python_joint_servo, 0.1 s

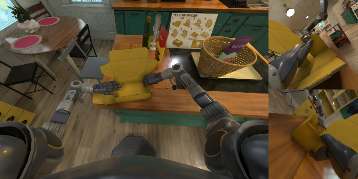R joints 40 50 -71 60 102 -73 -104, 530 -106 24, 21 33 -92, -23 93 28, 15, tips 13 40 124, 21 72 125, 4 68 124, -12 68 121, -28 70 109. L joints 55 38 -66 55 110 -87 -104, 463 167 1, 5 -60 -80, -6 80 -60, 25, tips 56 -104 74, 20 -137 105, 4 -151 106, -18 -145 97, -41 -128 79. Torso joints 638. Base. Head 0 57. Camera 100 -1 626, 54 0 -84, 0 -100 0
right.servo_j([0.701, 0.875, -1.232, 1.054, 1.784, -1.267, -1.814])
right.gripper.move(0.015)
right.move_thumb(0.013, 0.040, 0.124)
right.move_index(0.021, 0.072, 0.125)
right.move_middle(0.004, 0.068, 0.124)
right.move_ring(-0.012, 0.068, 0.121)
right.move_little(-0.028, 0.070, 0.109)
left.servo_j([0.964, 0.668, -1.151, 0.952, 1.917, -1.514, -1.819])
left.gripper.move(0.025)
left.move_thumb(0.056, -0.104, 0.074)
left.move_index(0.020, -0.137, 0.105)
left.move_middle(0.004, -0.151, 0.106)
left.move_ring(-0.018, -0.145, 0.097)
left.move_little(-0.041, -0.128, 0.079)
torso.move(0.638)
base.move(0.000, 0.000, 0.000)
head.move(-0.004, 0.997)

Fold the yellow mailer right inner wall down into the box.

right.servo_j([0.656, 0.897, -1.223, 0.987, 1.804, -1.297, -1.792])
right.gripper.move(0.000)
right.move_thumb(0.019, 0.050, 0.121)
right.move_index(0.021, 0.070, 0.125)
right.move_middle(0.005, 0.067, 0.124)
left.servo_j([0.948, 0.673, -1.155, 0.930, 1.911, -1.510, -1.807])
left.gripper.move(0.024)
left.move_thumb(0.055, -0.104, 0.074)
left.move_index(0.021, -0.135, 0.106)
left.move_middle(0.004, -0.151, 0.105)
left.move_little(-0.042, -0.125, 0.083)
torso.move(0.637)
head.move(-0.003, 0.995)
